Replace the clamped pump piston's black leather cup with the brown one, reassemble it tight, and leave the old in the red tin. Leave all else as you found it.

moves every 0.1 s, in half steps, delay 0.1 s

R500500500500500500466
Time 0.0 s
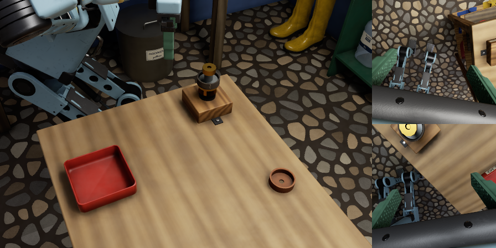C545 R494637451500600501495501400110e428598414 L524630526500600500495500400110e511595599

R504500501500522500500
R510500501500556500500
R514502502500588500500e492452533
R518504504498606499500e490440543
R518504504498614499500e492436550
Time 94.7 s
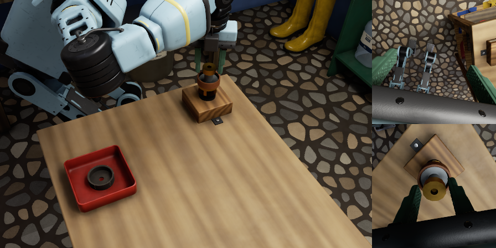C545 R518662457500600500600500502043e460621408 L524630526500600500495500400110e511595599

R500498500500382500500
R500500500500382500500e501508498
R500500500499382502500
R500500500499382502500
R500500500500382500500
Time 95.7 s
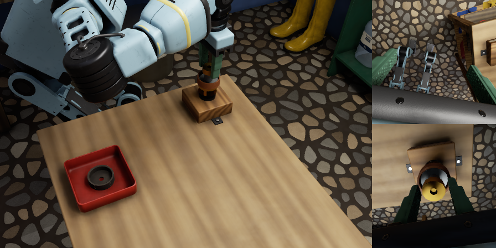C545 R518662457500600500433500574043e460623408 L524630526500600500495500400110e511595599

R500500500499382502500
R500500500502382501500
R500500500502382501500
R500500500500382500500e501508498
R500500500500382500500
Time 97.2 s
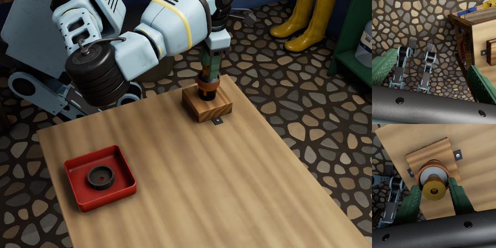C545 R518662457500600500530500405043e461626407 L524630526500600500495500400110e511595599

R500500500500502500460
R500500500500500500460
R500500500500500500466
hold
R500500500500526500500e504506501
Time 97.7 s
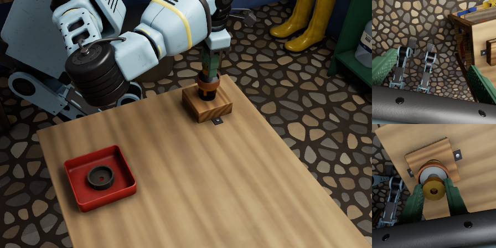C545 R518662457500600500530500405032e461626407 L524630526500600500495500400110e511595599

R500500500500568500500
R500500500500600500500
R500500500500610500500
R500500500498612499500e502498501
R500500500498612499500
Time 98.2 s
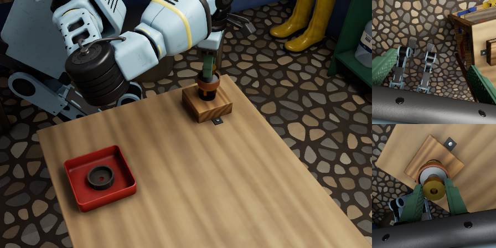C545 R518662457500600500468500405032e461625408 L524630526500600500495500400110e511595599

R500500500498612499500
R500500500498612499500
R500500500498612499500e500498500
R500500500498612499500
R500500500498612499500
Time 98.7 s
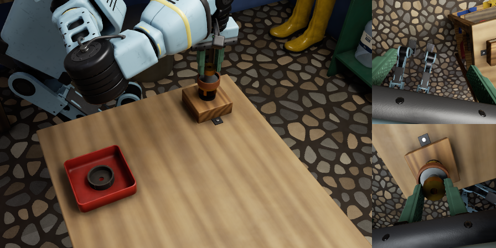C545 R518662457500600500402500479032e461625408 L524630526500600500495500400110e511595599

R498500499498612499500e502502501
R498500499498612499500
R498500499498612499500
R498500499498612499500
R498500499498612499500
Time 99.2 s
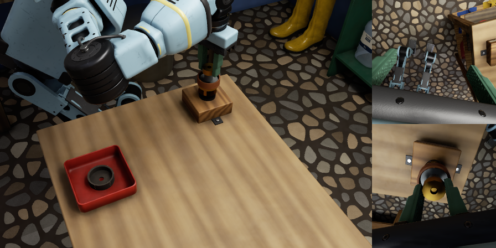C545 R518662457500600501440499580032e460624408 L524630526500600500495500400110e511595599

R498500499498612499500e498498499
R498500499498612499500
R498500499498612499500
R498500499498612499500e500500500
R498500499498612499500
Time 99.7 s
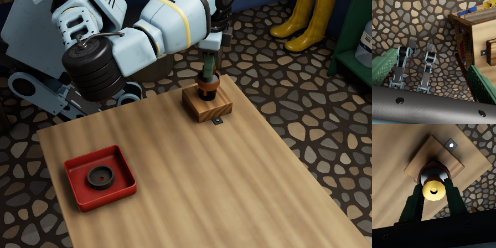C545 R518662457500600501529499596032e460623408 L524630526500600500495500400110e511595599

R498500499497612501500
R498500499497602501500
R498500499497584501500
R498500499497568501500
R498500499499554502500e506502502
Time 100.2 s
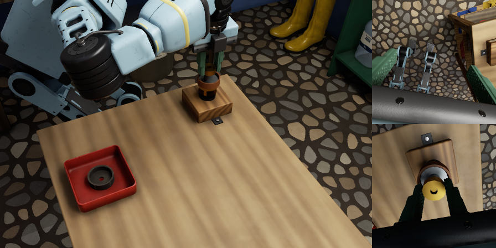C545 R518662457500600500596500528032e459621408 L524630526500600500495500400110e511595599

R500500500500538500500
R500500500500522500500
hold
hold
R498500499500502500527
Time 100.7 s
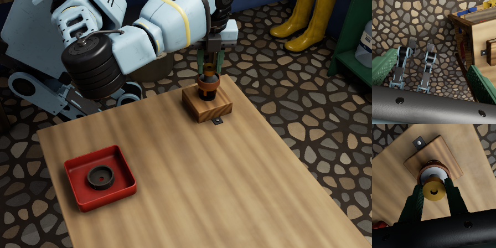C545 R518662457500600500600500507033e460622408 L524630526500600500495500400110e511595599

hold
hold
hold
R502498501
R502482501
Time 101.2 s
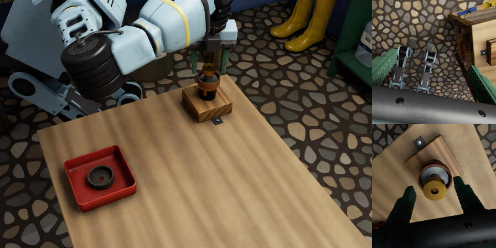C545 R517662457500600500600500506060e460622408 L524630526500600500495500400110e511595599

R497460501500500500530
R486432504
R474414509
R453414516
R439428520
